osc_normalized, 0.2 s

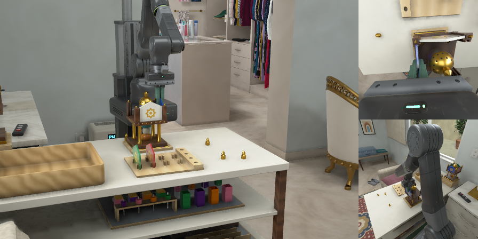R 475 -105 177, 0 0 -100, -9 -100 0, 4. Base. Camera 2105 -822 564, -87 43 -25, 44 90 0

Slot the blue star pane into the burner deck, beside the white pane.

[0.001, -0.002, 0.000, 0.000, 0.000, 0.000, 0.70, 0.000, 0.000, 0.000]
